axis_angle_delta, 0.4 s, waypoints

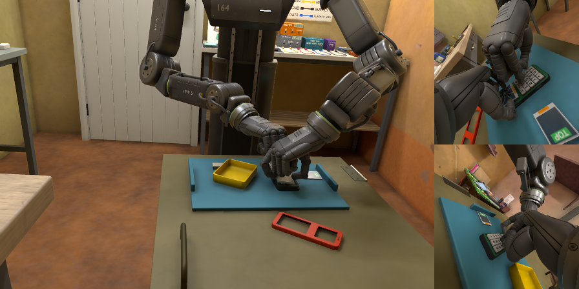R 493 119 29, 40 33 -86, 51 70 50, 0, tips 18 37 68, 14 40 104, 5 36 63, -9 34 56, -19 33 50. L 531 128 17, 0 0 -100, -20 98 0, 17, tips 14 -18 91, 14 -59 91, 5 -38 53, -9 -35 47, -18 -35 43. Base. Camera 1144 59 331, -92 -10 -38, -13 99 6

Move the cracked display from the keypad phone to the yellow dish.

right position: 0.0 0.0 -0.1; rotation: -0.46 0.89 -0.02 0.1; thumb: 0.0 0.0 0.0; index: -0.1 0.2 0.1; middle: 0.0 0.0 0.0; ring: 0.0 0.0 0.0; little: 0.0 0.0 0.0
left position: 0.0 0.0 0.7; gripper: 0.2; thumb: 0.1 -1.0 -0.3; index: 0.1 0.8 -0.3; middle: 0.0 0.0 0.0; ring: 0.0 0.0 0.0; little: 0.0 0.0 0.0
base: 0.0 0.0 0.0
